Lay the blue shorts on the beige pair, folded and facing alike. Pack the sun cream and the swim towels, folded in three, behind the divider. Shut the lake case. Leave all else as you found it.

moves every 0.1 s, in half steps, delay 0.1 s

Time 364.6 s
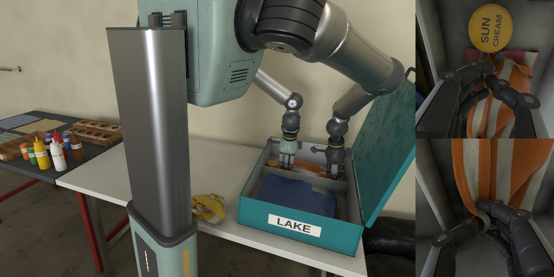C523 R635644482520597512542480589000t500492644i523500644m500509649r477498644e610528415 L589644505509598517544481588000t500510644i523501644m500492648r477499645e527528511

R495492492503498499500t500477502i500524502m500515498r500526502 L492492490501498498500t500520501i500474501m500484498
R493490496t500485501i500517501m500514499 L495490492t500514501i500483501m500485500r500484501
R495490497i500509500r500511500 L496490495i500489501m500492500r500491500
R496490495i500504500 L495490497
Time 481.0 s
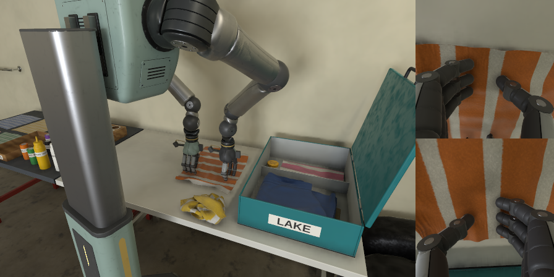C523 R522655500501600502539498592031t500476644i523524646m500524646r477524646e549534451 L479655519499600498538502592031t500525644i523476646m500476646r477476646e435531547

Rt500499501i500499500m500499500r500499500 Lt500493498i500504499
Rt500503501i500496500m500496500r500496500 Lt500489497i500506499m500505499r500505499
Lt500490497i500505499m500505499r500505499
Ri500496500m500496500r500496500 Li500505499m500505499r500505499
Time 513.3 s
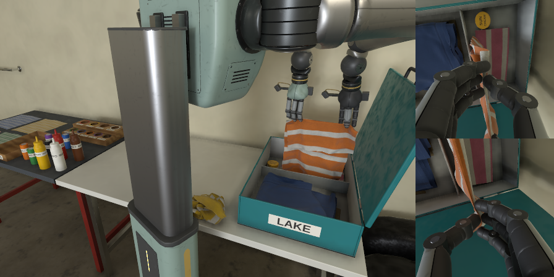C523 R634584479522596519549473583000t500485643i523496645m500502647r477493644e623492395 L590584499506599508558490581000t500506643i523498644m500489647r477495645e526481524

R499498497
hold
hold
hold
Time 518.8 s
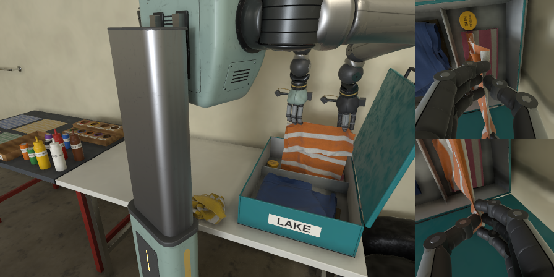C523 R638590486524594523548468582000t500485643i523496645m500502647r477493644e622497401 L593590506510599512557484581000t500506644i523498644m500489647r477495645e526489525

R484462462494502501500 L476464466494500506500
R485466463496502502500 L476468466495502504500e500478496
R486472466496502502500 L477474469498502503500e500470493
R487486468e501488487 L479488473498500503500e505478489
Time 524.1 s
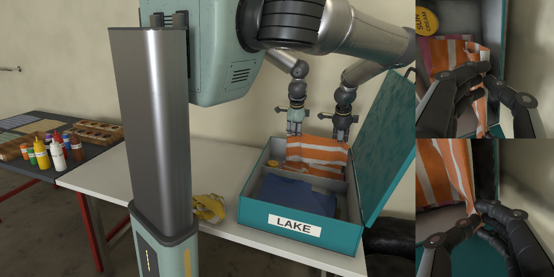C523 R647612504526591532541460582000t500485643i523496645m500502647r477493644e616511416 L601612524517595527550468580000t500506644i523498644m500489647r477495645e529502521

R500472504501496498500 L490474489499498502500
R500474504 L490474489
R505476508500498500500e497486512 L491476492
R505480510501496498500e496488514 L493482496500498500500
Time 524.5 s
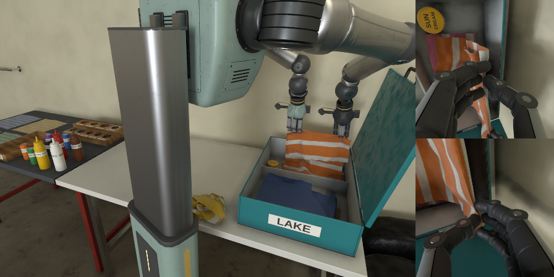C523 R647607506526591533539459582000t500485643i523496645m500502647r477493644e617508415 L600607522516595527549469581000t500506644i523498644m500489647r477495645e529499522

R504484512 L496488500
R504490512 L496490502
R503494507
hold
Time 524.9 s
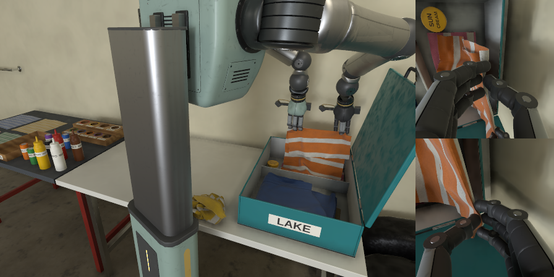C523 R648604508526591534537458583000t500485643i523495644m500502647r477493644e616506417 L600604521516595527549469582000t500506644i523498644m500489647r477495645e529497522

R500496500503500499500
hold
hold
hold
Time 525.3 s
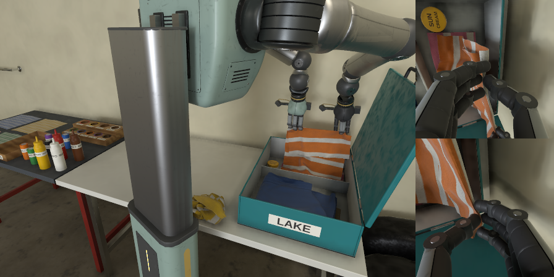C523 R648604509526590535537458582000t500485643i523495644m500502647r477493644e616506417 L600604521516595527549469582000t500506644i523498644m500489647r477495645e529497522

hold
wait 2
R498504499498500499500 L495504504
R498510499 L497512508
R500516500 L500518512503500499500
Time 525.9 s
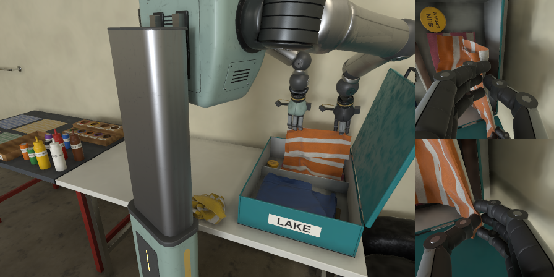C523 R648605508526590534537458583000t500485643i523495644m500502647r477493644e616507417 L600604522516595527549469582000t500506644i523498644m500489647r477495645e529497522

R503520499 L501522514504500498500
R501524498500502500500 L499526516504502498500
R500524500 L501524517504502498500
R500524500498502499500 L503524518504502498500
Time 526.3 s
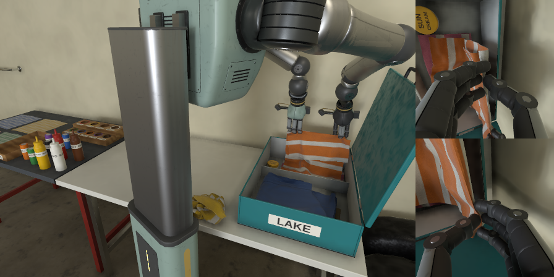C523 R649609509526590534538458582000t500485643i523495644m500502647r477493644e615510418 L602609525517594529549466581000t500506644i523498644m500489647r477495645e529501521

R499524497498504499500 L501524517504502498500
R499520497501504498500 L501522517504500498500
R499518497 L502520515504500498500
R499516497501502498500 L500516512e498526496
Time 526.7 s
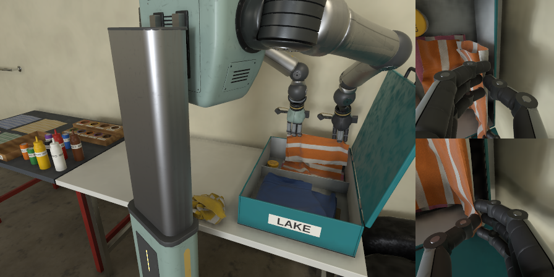C523 R649614509527590533540458582000t500485643i523495644m500502647r477493644e613513420 L603615528519593531549464579000t500506644i523498644m500489647r477495645e530505520

R498512499 L498512511e492526502
R498506499500502500500 L496506507501500498500
hold
hold
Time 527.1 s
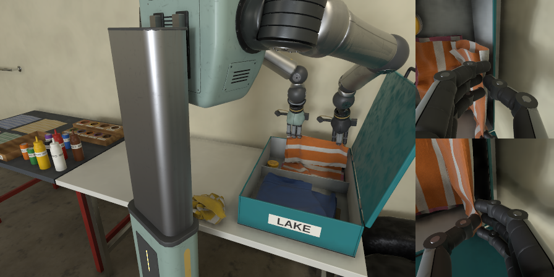C523 R649617509527590533541458581000t500485643i523495644m500502647r477493644e613515421 L604617530520593531549463579000t500506644i523498644m500489647r477495645e529509520

hold
hold
R499490497 L494492499
R498482496 L491484495499500502500
R499474494e503482502 L489474491498500503500
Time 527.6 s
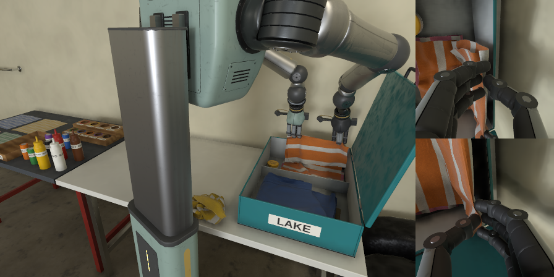C523 R649616509527590533541458581000t500485643i523495644m500502647r477493644e613515420 L604616529520593531549463579000t500506644i523498644m500489647r477495645e529508521

R499468494500498500500 L488470485496498502500
R499466494 L487468483496498502500
R497466493498498499500 L486468484496498502500
R497466493 L488468485496498502500
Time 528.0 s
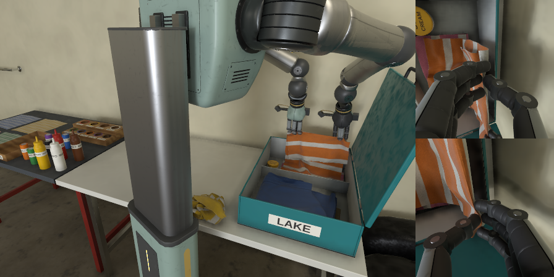C523 R648610508527590533540458581000t500485643i523495644m500502647r477493644e615511418 L602610526518594529549466580000t500506644i523498644m500489647r477495645e528504522

R498464496 L488468485496498502500
R498464496500498500500 L490466486496500502500
R498464499 L488464488498500503500
R501466498500498500500 L490466489498500503500
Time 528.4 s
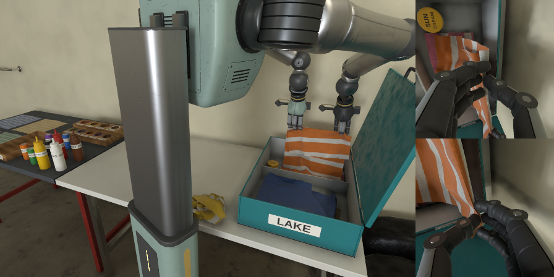C523 R648603507526591533539458582000t500485643i523495644m500502647r477493644e616507416 L601603522517595526549469581000t500506644i523498644m500489647r477495645e527500524

R500468500501498498500 L493468493
R500472500501498498500 L491474495
R500478500 L493480496499498502500
R500486500 L494488499
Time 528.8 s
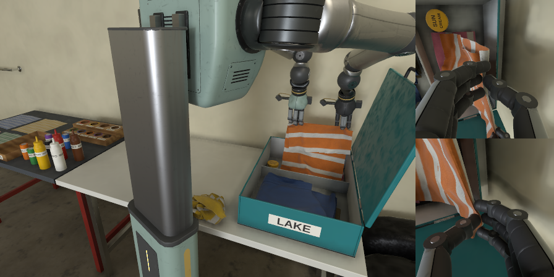C523 R648597507526590534538458582000t500485643i523495644m500502647r477493644e618503414 L600597521516595526550470581000t500506644i523498644m500489647r477495645e527496525

hold
L494500501500500500500
hold
hold
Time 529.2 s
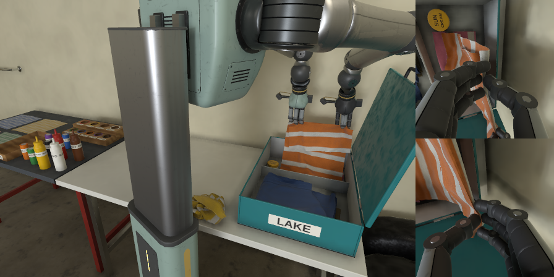C523 R648596507526590534538458582000t500485643i523495644m500502647r477493644e618503414 L600596520515596525549471582000t500506644i523498644m500489647r477495645e527495525

R498498499
hold
hold
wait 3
R500506500 L495508504
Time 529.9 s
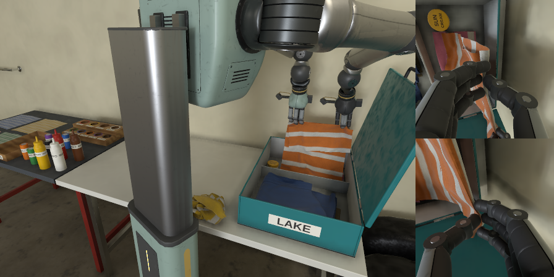C523 R648596507526590534538458582000t500485643i523495644m500502647r477493644e618503414 L600596520515596525549471582000t500506644i523498644m500489647r477495645e527495525

R502516501e493508515 L496516510501500498500
R501524503e491508518 L499524513504500498500
R502526504498500499500e489516521 L501530514504500498500
R502530504 L502532515505500496500
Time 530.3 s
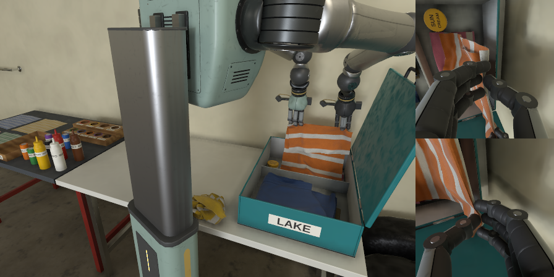C523 R648599508526590534538458582000t500485643i523495644m500502647r477493644e617504416 L600599522516595526549469582000t500506644i523498644m500489647r477495645e527497524

R501532503 L501534517505500496500
R500532500 L501532517504500498500
R502532501500502500500 L502534515504502498500
R502532501500504500500 L503532518504502498500
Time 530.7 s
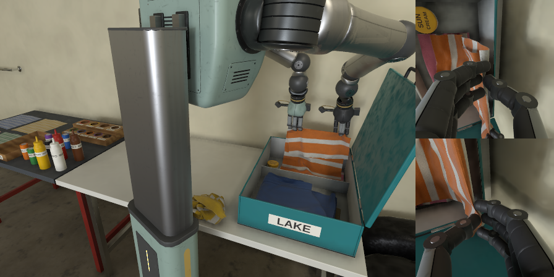C523 R648606509526591533538458583000t500485643i523495644m500502647r477493644e615508418 L602606525518594529548466581000t500506644i523498644m500489647r477495645e528502523

R500532500501504498500 L503532518504502498500
R499530502 L501530517
R500526500501502498500 L501526514503502499500
R501520498 L500522512
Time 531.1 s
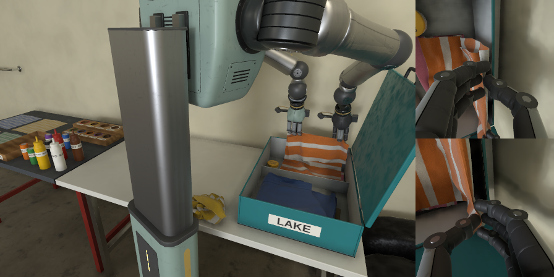C523 R649614509527590533540458581000t500485643i523495644m500502647r477493644e613513421 L603614529519593531549464579000t500506644i523498644m500489647r477495645e528507522

R498516499500502500500 L498518511
R498508499 L497510508501500498500
hold
hold
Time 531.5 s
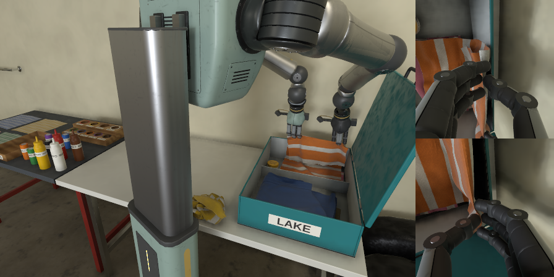C523 R649617510527590533541458581000t500485643i523495644m500502647r477493644e612516422 L604618531520593531550463578000t500506644i523498644m500489647r477495645e529510520

L494498501
hold
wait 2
R500506500 L497506508
R497512501500502500500 L498512511
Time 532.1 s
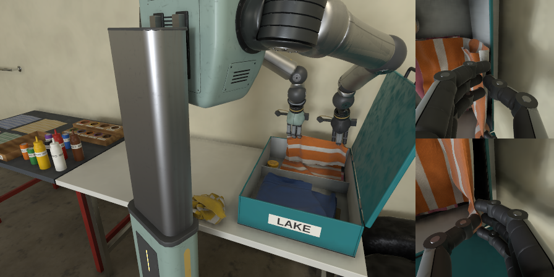C523 R649617510528590533541458581000t500485643i523495644m500502647r477493644e612516422 L604617531520593531550463578000t500506644i523498644m500489647r477495645e529510520

R493516493497502501500 L496516502499498502500
R489514484494500501500 L491514492496498502500
R487512475493500503500e498500503 L487514480493498503500e503508488
R486512470493500503500 L484514476493498503500
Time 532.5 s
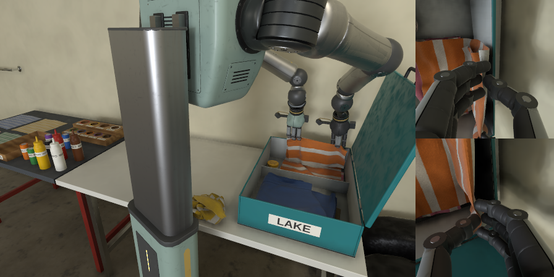C523 R648621509527591531542460581000t500485643i523495644m500502647r477493644e611518423 L604621531519594530550465579000t500506644i523498644m500489647r477495645e529512519

R487514471493500503500 L484516476492498505500
R488520474494500506500 L483522478494498506500
R489524477494500506500 L485524479495498504500
R489524477493500503500 L485524482493498503500
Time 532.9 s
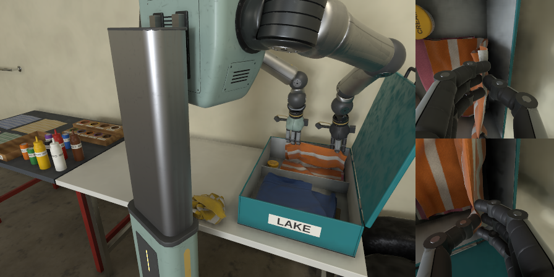C523 R645625503524593527544465583000t500485643i523495644m500502647r477493644e612518421 L602625526515595525550470582000t500506644i523498644m500489647r477495645e530514517

R486524477493500503500 L485524482493498503500
R487524475492500505500 L485524482493498503500
R489524477494498506500 L485526479493498503500
R489524477495498504500 L485526479495498504500
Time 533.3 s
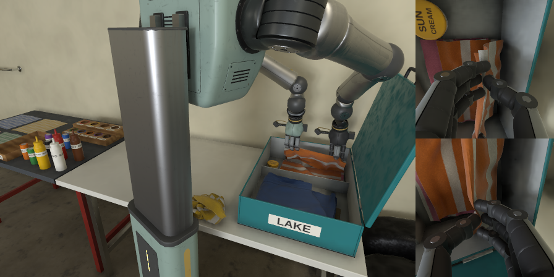C523 R643630498521595522545470584000t500485643i523496645m500502647r477493644e611521421 L600630521513597521549475583000t500506644i523498644m500489647r477495645e530518515

R487524475493500503500 L487524480495498504500
R488524474493500503500 L485524479493498503500
R489524477495500504500 L484524481493496503500
R487524475494500506500 L484524481493498503500
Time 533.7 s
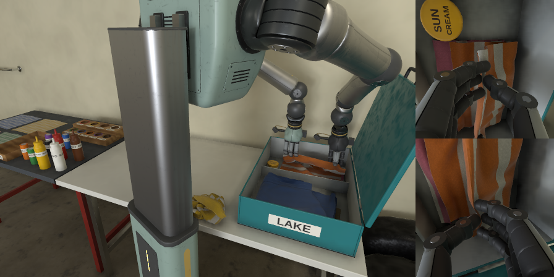C523 R641636493518597519545475586000t500485643i523496645m500502647r477493644e610523420 L597636516510598517549481585000t500506644i523498644m500489647r477495645e530522513

R489522477492500505500 L485522482493498503500
R489518479493500503500 L487520483495498504500
R490516482496500502500 L488518485496498502500
R492512486496500502500 L489512491497498501500
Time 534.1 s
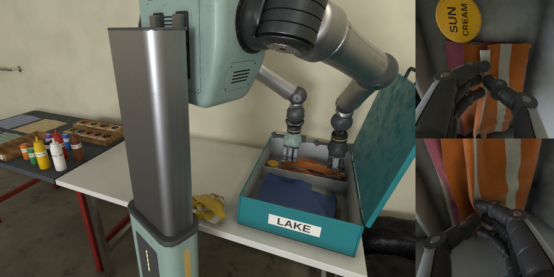C523 R638641489514598514546481586000t500485643i523496645m500502647r477493644e609526421 L595641512507599512548486587000t500506644i523498644m500489647r477495645e530526509

R494506491 L491506495
L494502499499500502500
L494498501
R499498497
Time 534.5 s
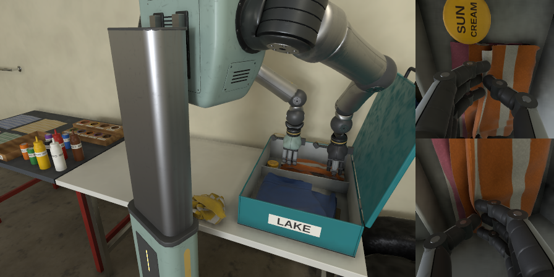C523 R638643487513598513547482587000t500485643i523496645m500502647r477493644e608527421 L595643511506599511547488587000t500506644i523498644m500489647r477495645e530528508

Re495496511
hold
hold
R496500495 L492500497
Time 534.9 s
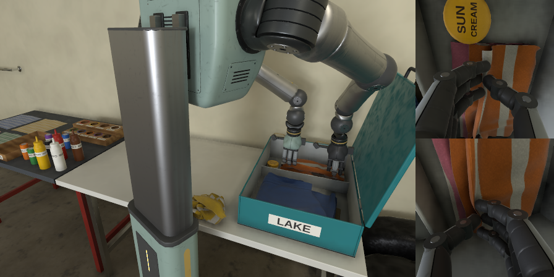C523 R638643487513598513547483587000t500485643i523496645m500502647r477493644e609526421 L595643510506599510548488587000t500506644i523498644m500489647r477495645e530528508

R494502491499498497500 L490504494
R492504490 L488506493497500501500
R492504490499500497500 L490504494
L492500497
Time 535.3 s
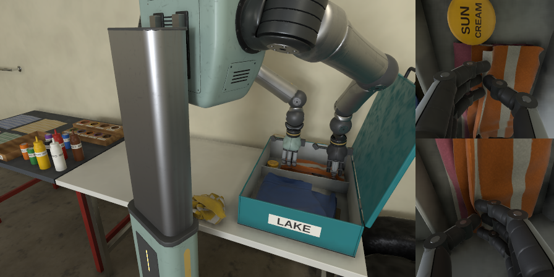C523 R637644486514598513546482587000t500485643i523496645m500502647r477493644e609527420 L594644509505599510548489587000t500506644i523498644m500489647r477495645e530528508

hold
R499498497
hold
hold
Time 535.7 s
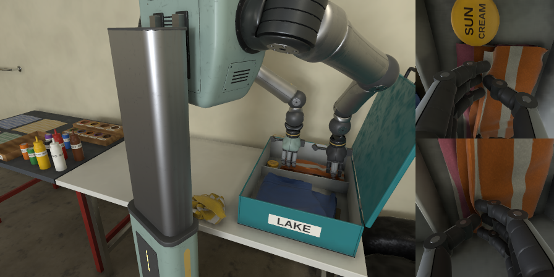C523 R636645485515598512546482587000t500485643i523496645m500502647r477493644e609527420 L593645509505599509548489587000t500506644i523498644m500489647r477495645e530528508

hold
hold
R497492493i500498499m500492496 L492492497r500503499
R495484490t500502499i500506501m500500498r500508502 L491486492t500499498i500494501m500504498r500497500
R493482489t500492501i500517502m500512499r500521503 L489484491503500499500t500513501i500483503m500492500r500486502
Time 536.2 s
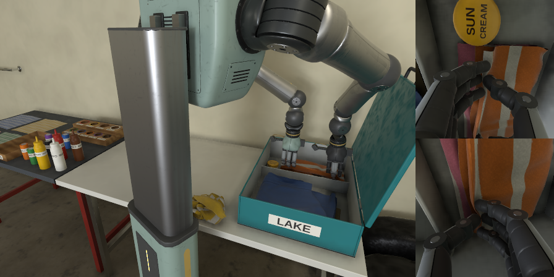C523 R636644484515598512546482587000t500485643i523496645m500502647r477494644e610527419 L593644508505599509548490587000t500506644i523498644m500489647r477495645e530528509

R493482489t500486502i500529502m500525500r500526502 L488484493t500522501i500481502m500486499r500484501
R494482491t500485502i500523501m500523500r500527501 L491482492501500498500t500522502i500483502m500484500r500484501
R491480495i500516500m500516500 L494480491501500498500t500515501i500486501m500488500r500487501
R493480496i500509500m500507500r500511501 L494480494i500491500r500492500
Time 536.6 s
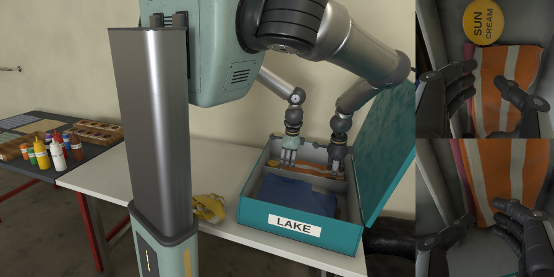C523 R635640482515598512546482587031t500474644i523521647m500523647r477521646e612524415 L592640506506599511548488587030t500525645i523479647m500476647r477479647e529525512

R495480497501498498500 L493480496r500495500
R495480497r500502500 L493482496501498498500
R495480497m500501500 L495480497
R495480497 L495480497
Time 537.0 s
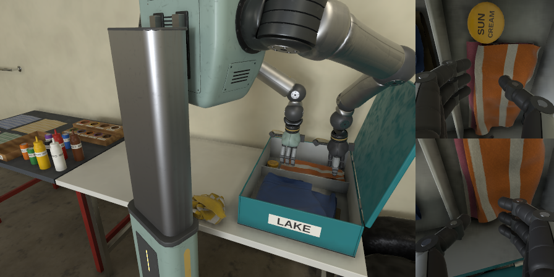C523 R635636481515598513545481587039t500470645i523527647m500527647r477528647e614522413 L591637505507599511547487587040t500530645i523472646m500472647r477472647e528523515

R494480499 L495480497
R495480497 L493482496
R495480497 L493482496
R496480495503500499500 L495480497
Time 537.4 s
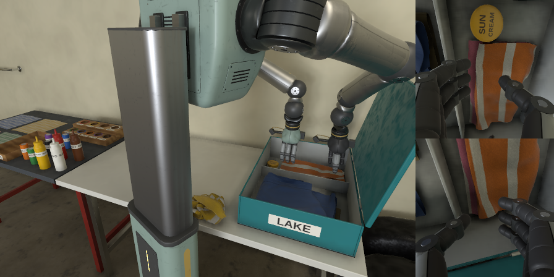C523 R634633481515598513545481587040t500470645i523528647m500528647r477528646e616519411 L590633504507599511547487587040t500530645i523472646m500472647r477472647e528520517

R495482497 L495480497503500499500
R497488498
L497496498500500500500
L497498501
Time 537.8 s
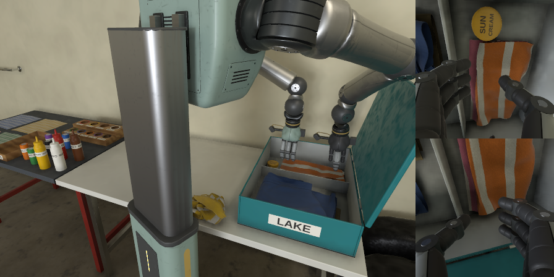C523 R634630480515598514545480587040t500470645i523528647m500528647r477528646e617517409 L590630504507599513547486587040t500530645i523472646m500472647r477472647e528518518

hold
R496494500 L497494501
R494478501500498500500 L494480501
R493458503e506472501 L490460501501498498500
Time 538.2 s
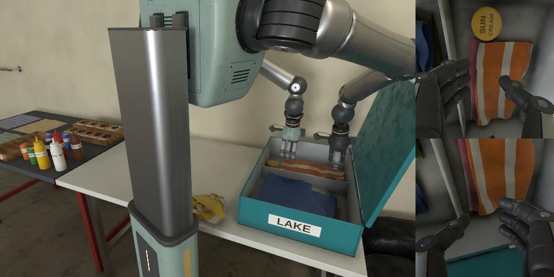C523 R634629480515598514545481587040t500470645i523528647m500528647r477528646e617517408 L590629504507599512547486587040t500530645i523472646m500472647r477472647e528518518

R490442505503498499500 L486442503
R488430509 L483432504503498499500
R485426509502496501500 L481428507503496499500
R483426513503496502500 L479428508504496498500
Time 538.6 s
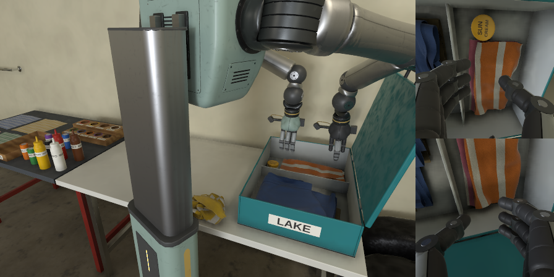C523 R632616482515598516544479587040t500470645i523528647m500528647r477528646e619510406 L588616505508599514545484588040t500530645i523472646m500472647r477472647e526511524

R482432515504496500500 L477432511506496499500
R480438518504496500500e502470504 L477440511506496499500
R482450515e500472507 L479452508e495458511
R486462510503498499500 L484462507503498499500e500456504
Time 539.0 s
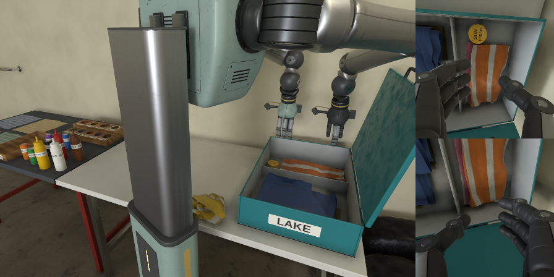C523 R628602485514597520541476588040t500470645i523528647m500528647r477528646e621503404 L583602507509598518542480588040t500530645i523472646m500472647r477472647e522503530

R491478506 L490478505e503474499
hold
hold
hold
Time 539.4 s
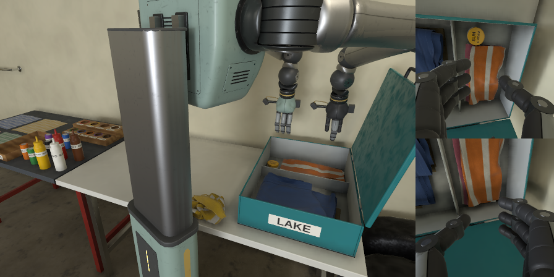C523 R627598487514597521541475588040t500470645i523528647m500528647r477528646e621500404 L582599508509598519542479589040t500530645i523472646m500472647r477472647e522496531

hold
B494502502
B485505505
R492496497 L492496497 B473510509
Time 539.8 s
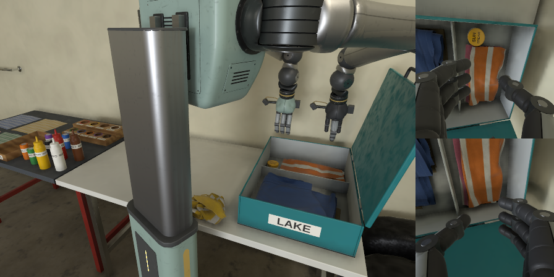C523 R626599487513597521540476588040t500470645i523528647m500528647r477528646e620500404 L581599508508598519541480589040t500530645i523472646m500472647r477472647e521496530

B464513512
B455516515
B448519517
B443521518
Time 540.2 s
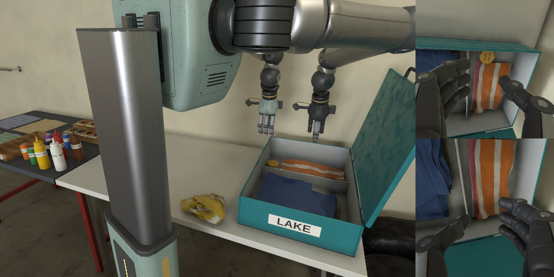C523 R605598485513597521537475590040t500470645i523528647m500528647r477528646e606500402 L559598504508598519538479590040t500530645i523472646m500472647r477472647e501496526

B439521520
B440521520
B440521520
B444520519
